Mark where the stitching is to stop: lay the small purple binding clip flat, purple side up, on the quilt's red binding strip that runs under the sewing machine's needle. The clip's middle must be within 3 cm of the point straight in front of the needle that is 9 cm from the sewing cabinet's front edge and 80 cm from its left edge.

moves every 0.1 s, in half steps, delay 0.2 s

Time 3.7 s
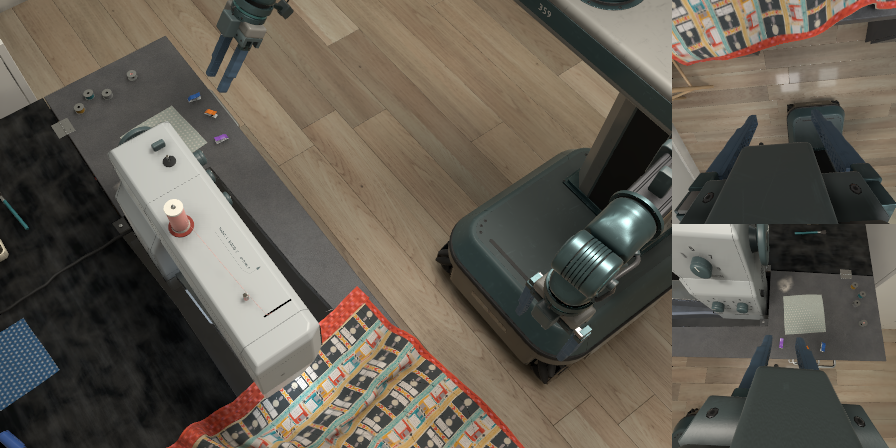C562 R444760464452582470447500585034e499709485 L578771344500600500442500582080e597709362

R502548500e498544500 L502556500e502544500
R502546500e500544500 L502554500e502544500
R502548500e500544500 L501554502e502544500
R501548502e498544500 L501554502e502544500
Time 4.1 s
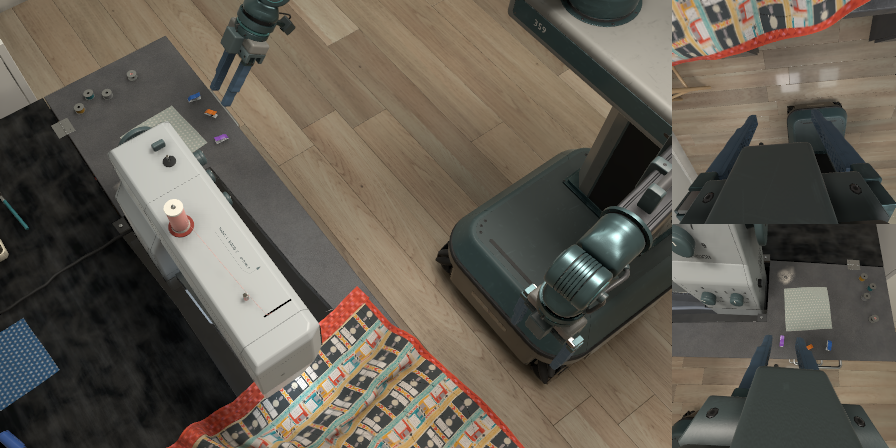C562 R444770464452582470447500585034e499719485 L578781344500600500442500582080e597719362

R502548500e498544500 L502554500e502544500
R502548500e498544500 L502554500e502544500
R502548500e498544500 L502554500e502544500
R502542500e501544502 L502548500e500544500
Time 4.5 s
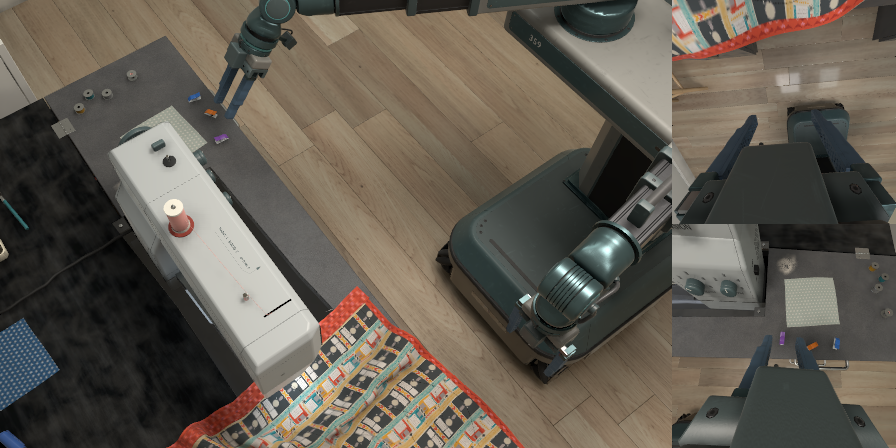C562 R444780464452582470447500585034e499729485 L578791344500600500442500582080e597729362

R502532500e505540503 L502538500e500540500
R502518500e503524503 L502522500e500524500
hold
hold
